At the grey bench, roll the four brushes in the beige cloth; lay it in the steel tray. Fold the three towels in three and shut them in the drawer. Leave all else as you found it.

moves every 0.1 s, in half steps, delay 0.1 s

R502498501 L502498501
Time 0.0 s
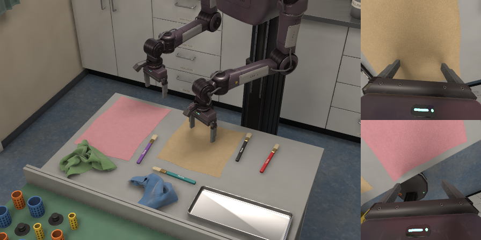C538 R467794672500600500435500576110e529742739 L516802609500600500435500576110e597742648

hold
Re503500492
hold
Re506500485
R502500501
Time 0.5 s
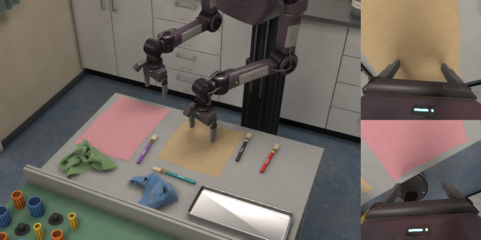C538 R467794672500600500435500576110e529741739 L516802609500600500435500576110e597742648

Re503500482
hold
R502484501500500500480e505500476 L502480501500500500480
R502458501e513500465 L502444501
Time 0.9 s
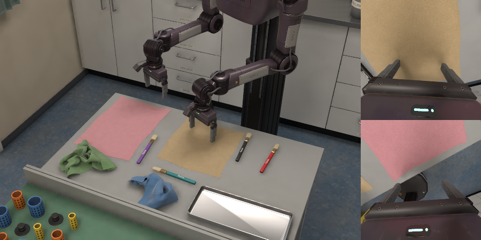C538 R467794672500600500435500576110e530741736 L516802609500600500435500576110e597742648

R502452501e514498468 L502438501
Re506498482 L502468501
R502494501 L502492501e491500509
Le489500515
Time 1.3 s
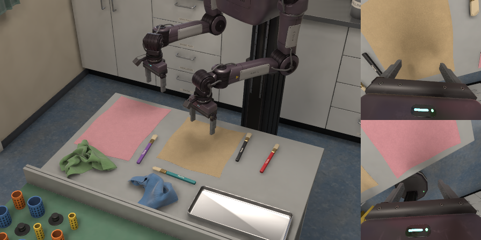C538 R468787672500600500435500576090e533741730 L516793609500600500435500576095e597742647

hold
Le487500508
hold
R502498501500500500480 L502482501500500500480e483500510
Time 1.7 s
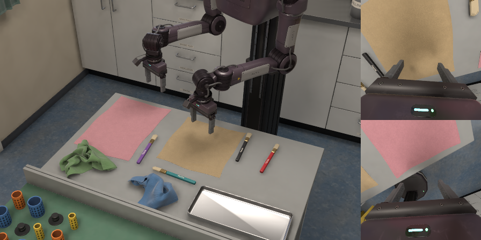C538 R467787672500600500435500576090e533741730 L516793609500600500435500576090e596742650

L502448501e477498518
L502436501
R502500501 L500464503
L502492501
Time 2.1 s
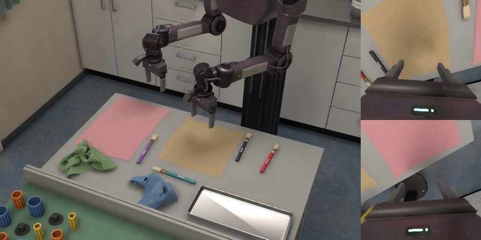C538 R467787672500600500435500576080e533741730 L516784608500600500435500576085e592741653

hold
hold
L502498501
hold
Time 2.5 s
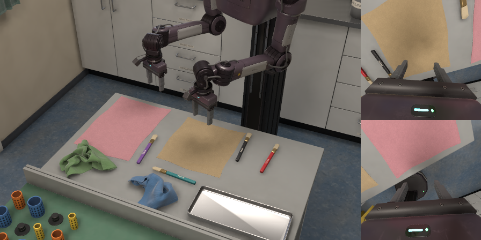C538 R467787672500600500435500576070e533741730 L516783608500600500435500576070e592741653

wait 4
R503498502 L503498502
hold
R503498502
hold
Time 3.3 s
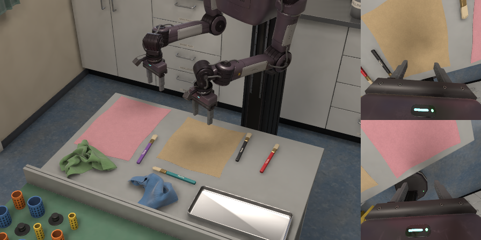C538 R468787672500600500435500576070e533741730 L516783609500600500435500576070e592741653

hold
hold
B503500507
B507499521
B513499537
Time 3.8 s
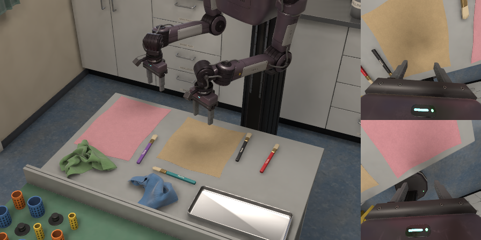C538 R468787671500600500434500575070e533741730 L517783608500600500434500575070e592741653

B518498551
B522498561
B524498567
B525499569
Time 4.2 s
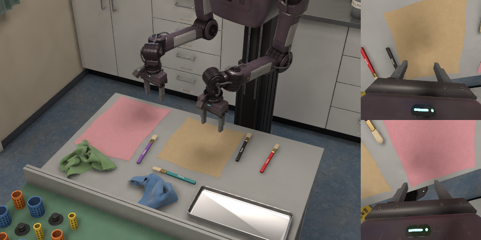C538 R467787649500600500423500564070e523741719 L526783594501600500423500563070e593741652

B524499567
B521499561
B517499552
B513499540
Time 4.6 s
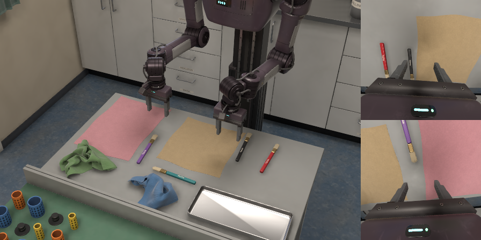C538 R472787622500600501412500547070e513741702 L540783580500600500412500547070e595741650

B509499525
hold
hold
hold
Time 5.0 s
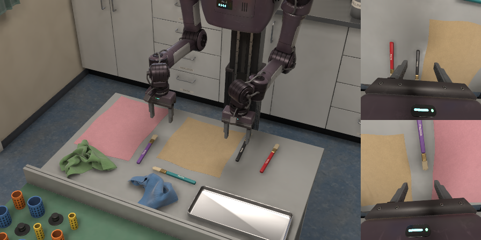C538 R475787614500600501409500542070e510741695 L546783577500600500409500541070e596741650

hold
hold
hold
hold
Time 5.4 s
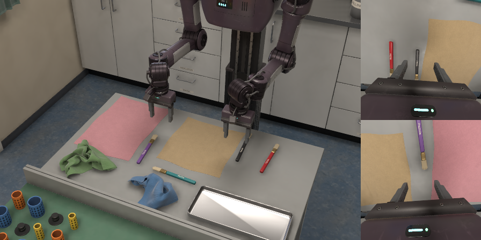C538 R475787615500600500409500542070e510741695 L545783577500600500409500542070e596741650

hold
hold
R501500502 L501500502
R501510502e498512496 L501510502e498512496
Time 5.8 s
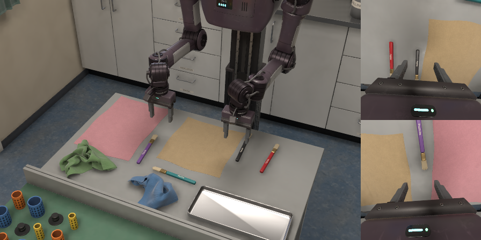C538 R475787615500600500409500542070e510741695 L545783577500600500409500542070e596741650

R501526502e498528496 L501526502e498528496
R501542502e497540499 L501542502e499540498
R500548500e495542498 L501548502e501542497
R501548502e496542500 L501548502e503542496
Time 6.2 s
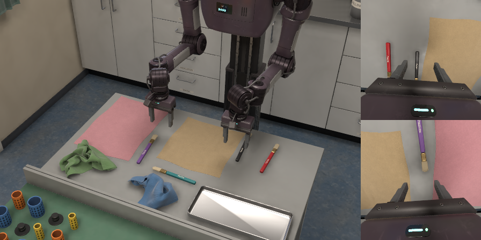C538 R475794615500600500409500542070e510746695 L545790577500600500409500542070e596747650

R501540502e497542499 L501540502e501542497
R502528504e503540494 L501526502e495540498
R501510502e505524493 L501510502e493524499
hold
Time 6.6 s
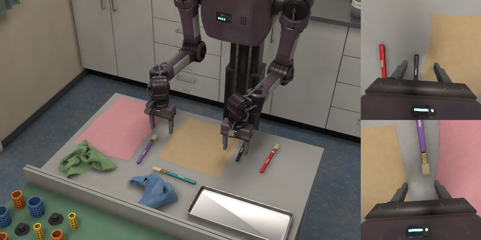C538 R475802615500600501409500542070e510755695 L545798577500600500409500542070e596756650

hold
hold
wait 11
R501498502 L501498502
R501488502e499488498 L501488502e498488496
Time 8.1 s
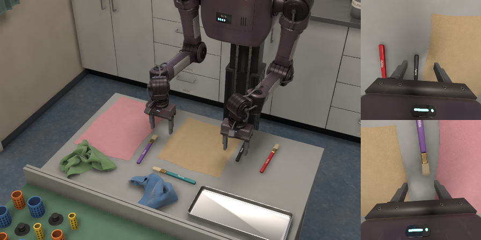C538 R475802615500600500409500542070e510756695 L545798577500600500409500542070e595757650

R501470502e499470498 L501470502e498470496
R501456502e498458496 L501456502e498458496
R501450502e500456496 L501450502e496456497
R501450502e502458495 L501450502e496458497
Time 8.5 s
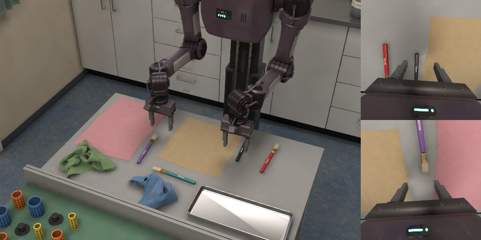C538 R475796615500600500409500542070e510751695 L545792577500600500409500542070e595751650

R501456502e498460496 L501456502e498460496
R501472502e494462501 L501470502e503460496
R501488502
hold
